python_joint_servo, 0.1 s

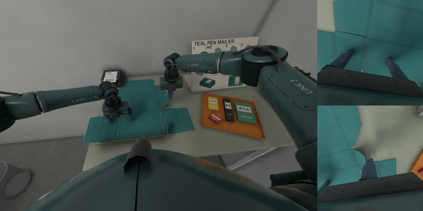R joints 87 18 -110 62 -83 71 -137, 567 -130 70, 0 -2 -100, 1 -100 2, 0. L joints 75 32 -100 86 -103 71 -123, 479 146 15, 1 0 -100, -2 -100 0, 100. Torso joints 444. Base. Head -7 50. Camera 103 -10 548, 64 -8 -76, -12 -99 0
right.servo_j([1.514, 0.309, -1.918, 1.077, -1.453, 1.243, -2.390])
right.gripper.move(0.000)
left.servo_j([1.302, 0.554, -1.752, 1.506, -1.793, 1.237, -2.155])
left.gripper.move(0.100)
torso.move(0.444)
base.move(0.000, 0.000, 0.000)
head.move(-0.120, 0.869)

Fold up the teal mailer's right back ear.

right.servo_j([1.509, 0.229, -1.900, 1.031, -1.439, 1.257, -2.361])
left.servo_j([1.287, 0.537, -1.767, 1.484, -1.802, 1.237, -2.147])
torso.move(0.443)
